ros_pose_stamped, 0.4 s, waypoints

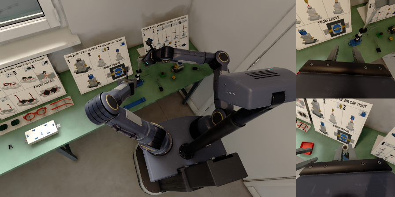R 572 131 1024, 49 49 -71, 70 -71 0, 15. L 469 235 965, 66 -14 -74, -21 -98 0, 42. Base. Camera -127 377 1949, 40 -22 -89, -26 -96 11
right_pose: {position: {x: 0.5716, y: 0.1311, z: 1.0241}, orientation: {x: -0.856, y: -0.352, z: -0.348, w: 0.146}}
right_gripper: {position: 0.0155}
left_pose: {position: {x: 0.4685, y: 0.2354, z: 0.9652}, orientation: {x: 0.928, y: -0.096, z: 0.359, w: 0.037}}
left_gripper: {position: 0.0424}
base: {forward: 0.0000, left: 0.0000, turn_left: 0.000}

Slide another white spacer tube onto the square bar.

right_pose: {position: {x: 0.5723, y: 0.1306, z: 0.9761}, orientation: {x: -0.856, y: -0.352, z: -0.348, w: 0.146}}
right_gripper: {position: 0.0001}
left_pose: {position: {x: 0.4686, y: 0.2354, z: 0.9651}, orientation: {x: 0.928, y: -0.096, z: 0.359, w: 0.037}}
base: {forward: 0.0000, left: -0.0002, turn_left: 0.000}
